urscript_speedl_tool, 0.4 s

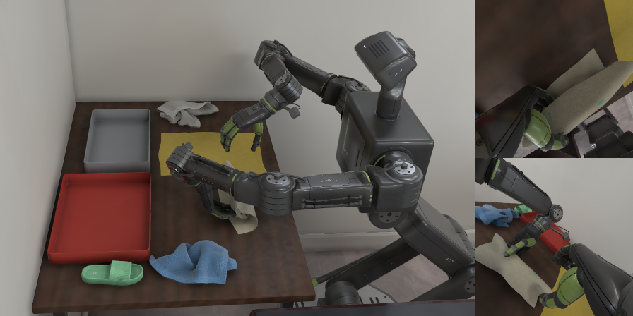R 64 975 1497, -19 98 -6, -92 -20 -34, 70, tips 15 4 124, 21 89 125, 4 89 125, -13 90 122, -27 92 108. L 62 1081 1383, 96 24 11, 24 -97 2, 58, tips 15 -5 124, 21 -78 126, 4 -77 125, -13 -70 122, -28 -72 109. Base. Camera 1935, 3 56 83, 100 -6 0

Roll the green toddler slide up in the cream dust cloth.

speedl(in_tool([0.067, 0.021, 0.055, -0.09, -0.02, 0.15]), a=5) # right
rq_move(68) # right
set_thumb([0.000, 0.000, 0.000]) # right
set_index([0.000, 0.000, 0.000]) # right
set_middle([0.000, 0.000, 0.000]) # right
set_ring([0.000, 0.000, 0.000]) # right
set_little([0.000, 0.000, 0.000]) # right
speedl(in_tool([-0.001, 0.000, 0.000, 0.00, 0.00, 0.00]), a=5) # left
rq_move(141) # left
set_thumb([0.000, 0.000, 0.000]) # left
set_index([0.000, 0.000, 0.000]) # left
set_middle([0.000, 0.000, 0.000]) # left
set_ring([0.000, 0.000, 0.000]) # left
set_little([0.000, 0.000, 0.000]) # left
set_base([0.000, 0.000, 0.000])
